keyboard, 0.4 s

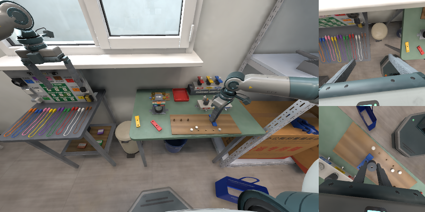R 337 517 415, 0 100 0, -83 0 -56, 35. L -460 293 438, 0 100 0, 99 0 12, 128. Base. Camera 586, 0 71 71, 100 0 0

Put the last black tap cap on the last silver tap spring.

R> d42 r17 w44 q37 x6
